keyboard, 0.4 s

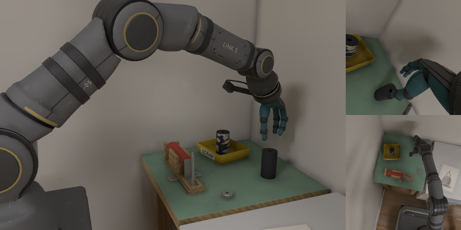R 243 275 767, 0 100 0, 75 0 66, 46, tips 12 10 105, 20 68 106, 6 68 105. Base. Camera 388, -1 28 96, 100 2 0

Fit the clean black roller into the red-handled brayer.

> a1 f2 s6
